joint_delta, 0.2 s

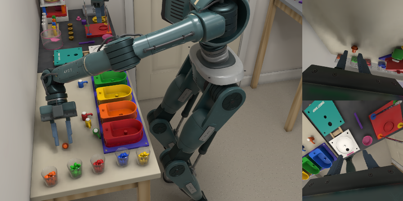R joints 101 80 -103 123 -90 87 -119, 355 -341 169, 0 0 -100, -30 -95 0, 60. L joints 83 12 -121 55 73 -92 -40, 559 269 35, -1 69 -72, -100 -2 0, 30. Torso joints 409. Base. Camera 456 1056 801, -18 -76 -63, -97 23 0

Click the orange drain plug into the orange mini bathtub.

L521566543559524540487500 B500500500
